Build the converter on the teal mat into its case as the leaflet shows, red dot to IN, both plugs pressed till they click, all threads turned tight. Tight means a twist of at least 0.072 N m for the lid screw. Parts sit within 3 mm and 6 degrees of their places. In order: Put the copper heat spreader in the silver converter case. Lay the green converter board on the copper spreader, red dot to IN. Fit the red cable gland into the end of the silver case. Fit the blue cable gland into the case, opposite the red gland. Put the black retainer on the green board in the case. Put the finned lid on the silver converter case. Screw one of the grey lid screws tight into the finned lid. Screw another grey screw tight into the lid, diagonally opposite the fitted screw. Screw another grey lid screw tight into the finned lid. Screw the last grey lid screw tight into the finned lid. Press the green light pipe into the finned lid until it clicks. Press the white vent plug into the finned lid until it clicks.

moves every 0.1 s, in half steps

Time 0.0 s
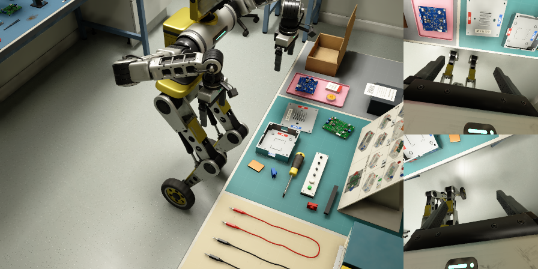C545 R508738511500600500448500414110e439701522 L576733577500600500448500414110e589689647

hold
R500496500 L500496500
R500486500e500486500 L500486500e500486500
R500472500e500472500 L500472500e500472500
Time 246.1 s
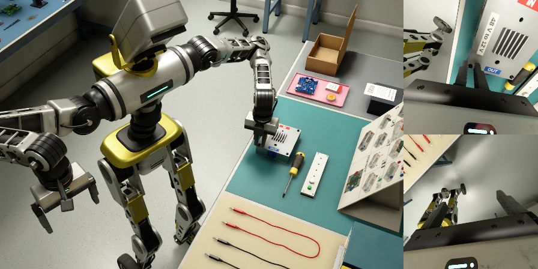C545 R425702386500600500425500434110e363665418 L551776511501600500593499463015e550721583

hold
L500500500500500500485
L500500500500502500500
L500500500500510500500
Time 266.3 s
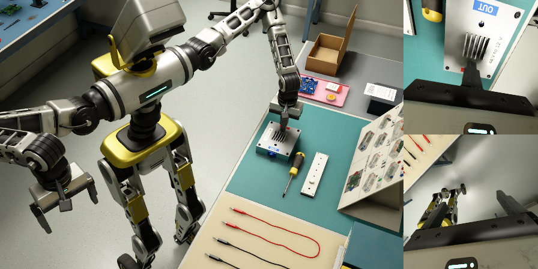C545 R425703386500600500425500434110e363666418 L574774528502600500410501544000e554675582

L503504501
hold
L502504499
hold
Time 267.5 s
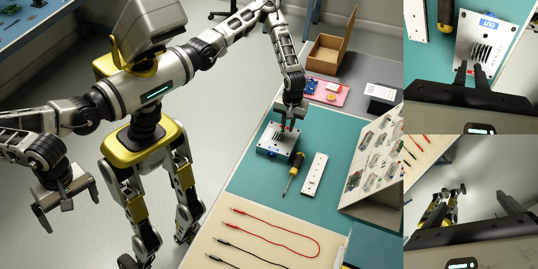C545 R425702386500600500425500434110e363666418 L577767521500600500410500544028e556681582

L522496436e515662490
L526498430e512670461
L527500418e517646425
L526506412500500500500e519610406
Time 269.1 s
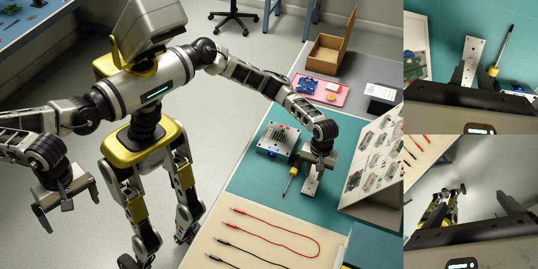C545 R425702386500600500425500434110e363666418 L592775472499600500410500544028e563731537

L500510500
L500522500
L500528500
L500526500
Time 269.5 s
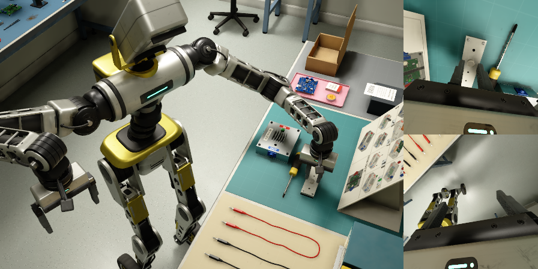C545 R425702386500600500425500434110e363666418 L592778472499600500410500544028e563732537

L500520500
L500512500
L500506500
hold
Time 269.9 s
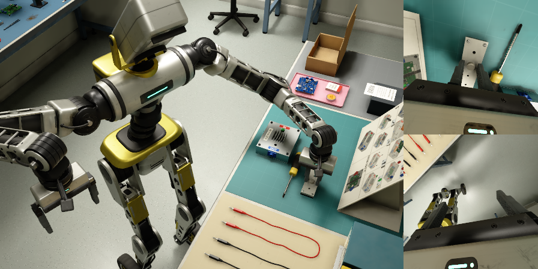C545 R426702386500600500425500434110e363666418 L592782472499600500410500544028e562733537

hold
L500500500500500500472
hold
hold
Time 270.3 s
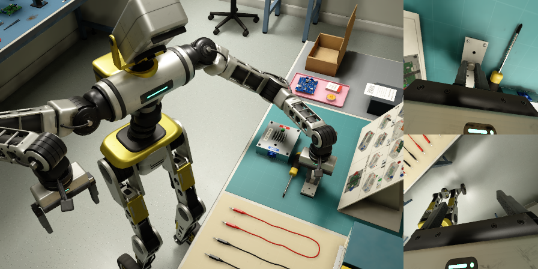C545 R425702386500600500425500434110e363666418 L592782472499600500410500544016e562733537

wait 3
L500490500
L500478500
L500464500
L499456503
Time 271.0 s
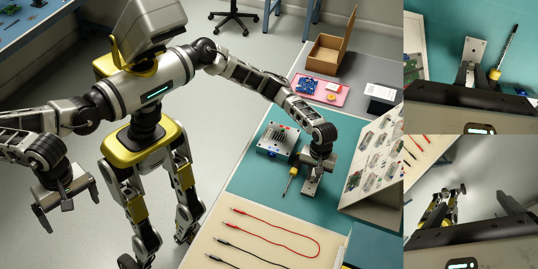C545 R426702386500600500425500434110e363666418 L592778472499600500410500544016e563732538

L489454514
L479458530
L464466553e505478564
L450474571502500499500e501468589
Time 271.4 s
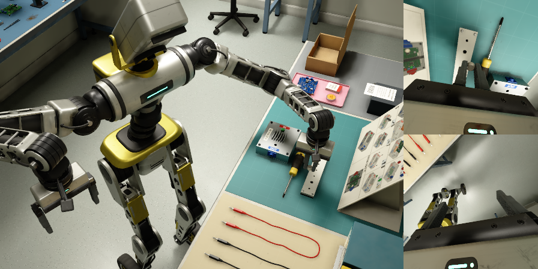C545 R426702386500600500425500434110e363666418 L588769479500600499410500544016e564729545

L443484579e493466597
L441492580
L440500582
R500500500 L442506582
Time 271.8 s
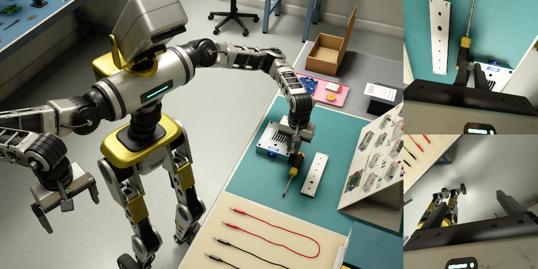C545 R426702386500600500425500434110e363666418 L576767496501600500410501544016e562720566

L447516575
L454522565
L469524542
L484522521
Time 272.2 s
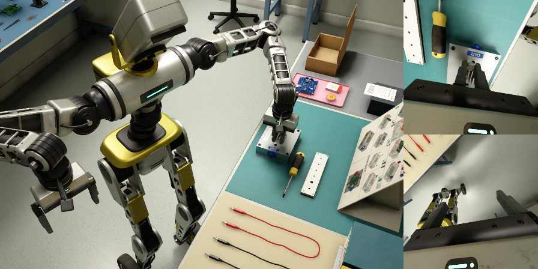C545 R425702386500600500425500434110e363666418 L566771510500600500410500544016e558703580

L495514507
hold
hold
hold
L502504499
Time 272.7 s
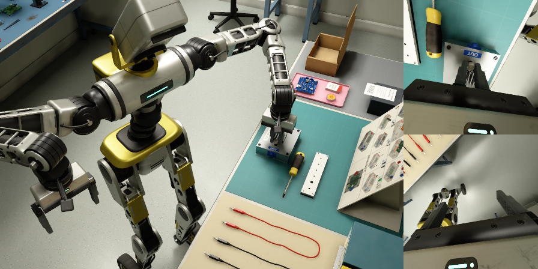C545 R425702386500600500425500434110e363666418 L565772510500600500410500544016e558702581

L503506501498500501500
L501510502
L500510500
L499512498
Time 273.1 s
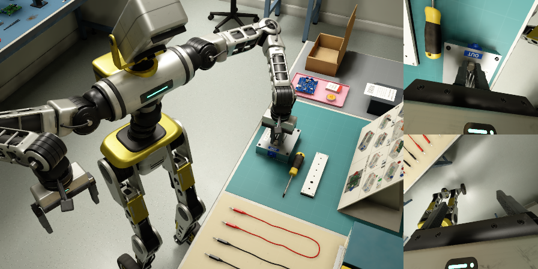C545 R425702386500600500425500434110e363666418 L565774510500600499410500544016e558703581

L500512500
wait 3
L500502500
L500504500
L500508500
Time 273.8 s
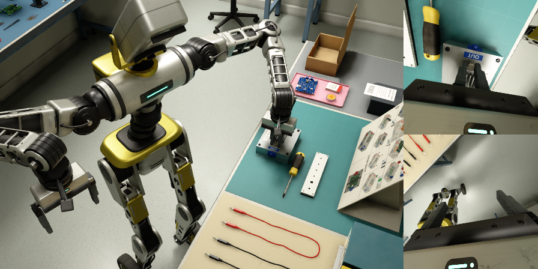C545 R425702386500600500425500434110e363666418 L565776510500600499410500544016e558704581

L500510500
L500514500
L500516500
L500520500
L500522500
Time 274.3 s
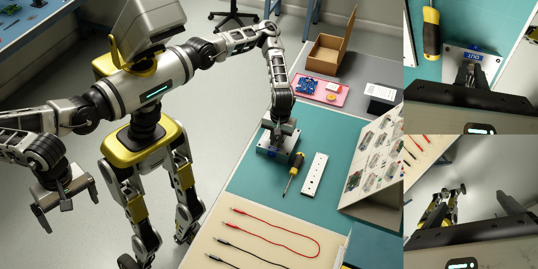C545 R425703386500600500425500434110e363666418 L565776510500600499410500544017e558704580

L500524500
L502502499
hold
hold
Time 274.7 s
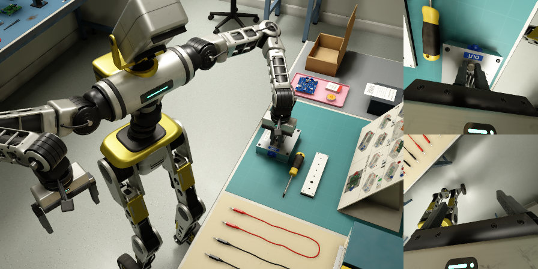C545 R426703386500600500425500434110e363666418 L565776510499600500410499544016e558704580

hold
hold
hold
L500500500
hold
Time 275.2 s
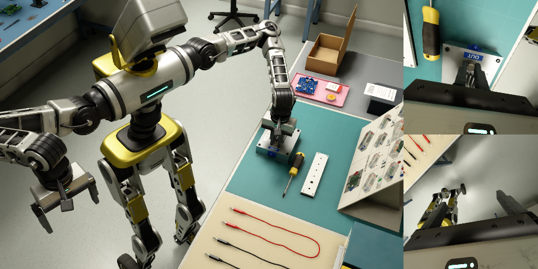C545 R425702386500600500425500434110e363666418 L565776510500600499410500544016e558704580

hold
hold
L500500500500500500510
L500500500500500500508
hold
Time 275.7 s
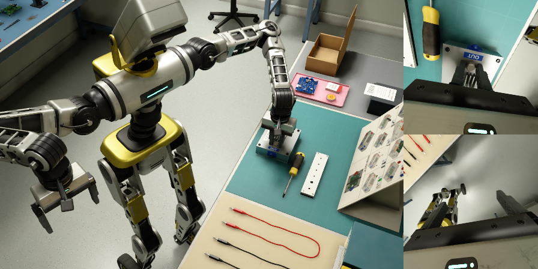C545 R425702386500600500425500434110e363666418 L565776510500600499410500544024e558704580

hold
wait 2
L500488500
L500476500
L501482502
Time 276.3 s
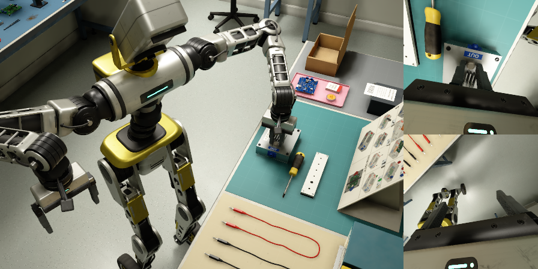C545 R425702386500600500425500434110e363666418 L565773510500600499410500544024e558702581

L501494502
hold
hold
L500500500500500500475
hold
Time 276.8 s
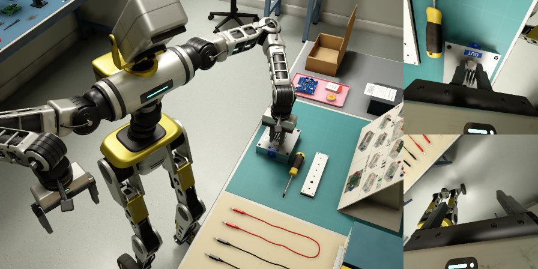C545 R425702386500600500425500434110e363666418 L565773511500600499410500544024e558701581

hold
hold
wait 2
L500502500
L499506498
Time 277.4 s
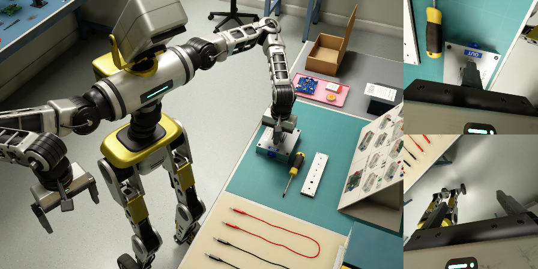C545 R425702386500600500425500434110e363666418 L565773511500600499410500544000e558701581

L499510498
L500510500
L500512500
L500516500
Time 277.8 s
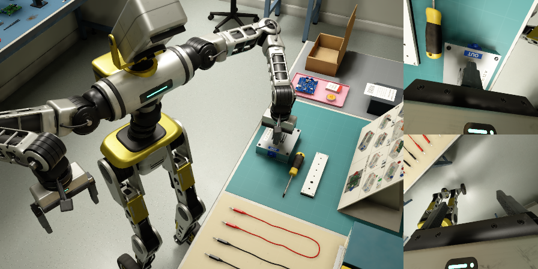C545 R425702386500600500425500434110e363666418 L565773510500600499410500544000e558702581

L500520500
L500524500
L501528502
L501532502
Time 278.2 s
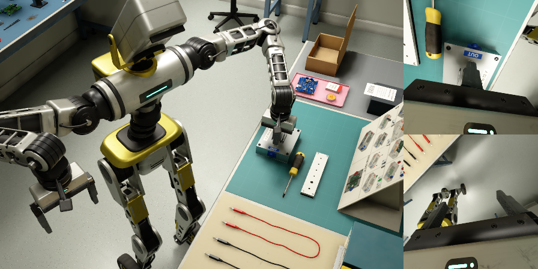C545 R425703386500600500425500434110e363666418 L565774510500600499410501544000e558703581

L500534500
L504502498
R506500499 L502502499
L502504499
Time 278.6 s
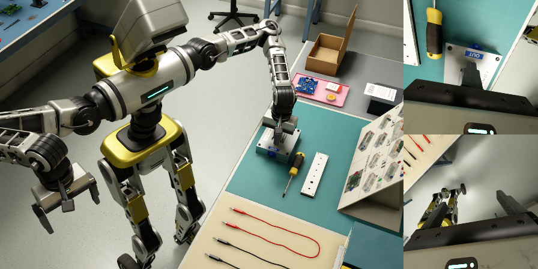C545 R426703386500600500425500434110e363666418 L566774510500600500410500544000e558703581

hold
hold
hold
L496492502
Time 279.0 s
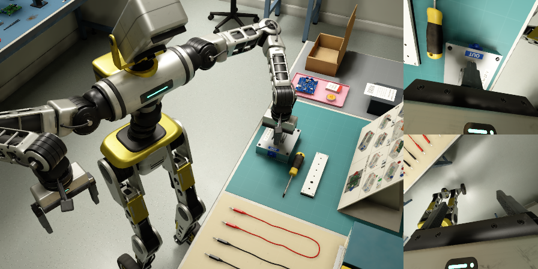C545 R425702386500600500425500434110e363666418 L566773510500600499410500544000e558703581

L495478503
L492460502
L486448503500500500540
L474434506500500500540
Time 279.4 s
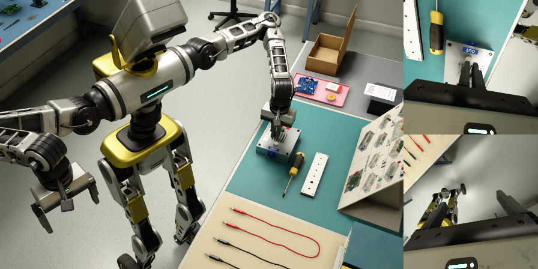C545 R425703386500600500425500434110e363666418 L564766511500600499410500544006e558697582

L464424509500500500540
L458426509501500502523
L461434510
L472454507
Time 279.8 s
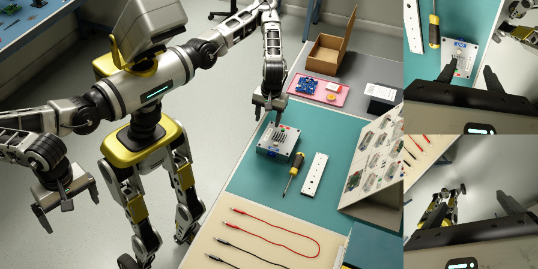C545 R425703386500600500425500434110e363666418 L555749513500600500410500544060e555682584

L484472503
L492488502
hold
hold
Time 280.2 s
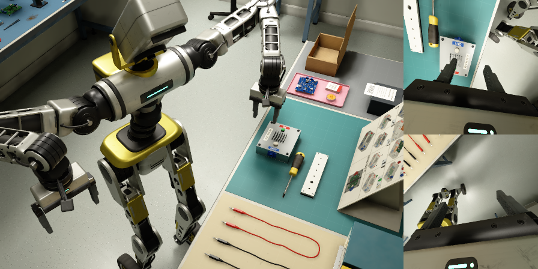C545 R425703386500600500425500434110e363666418 L553746513499600500410499544060e554679585

hold
hold
hold
hold
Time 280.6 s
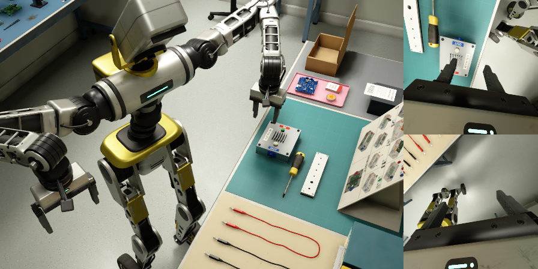C545 R425703386500600500425500434110e363666418 L553746513499600500410499544060e554680585

hold
hold
hold
hold
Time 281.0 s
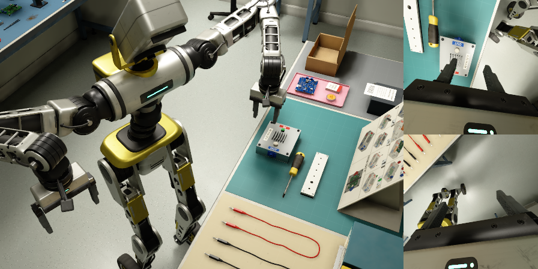C545 R425703386500600500425500434110e363666418 L553746513499600500410499544060e554680585

done
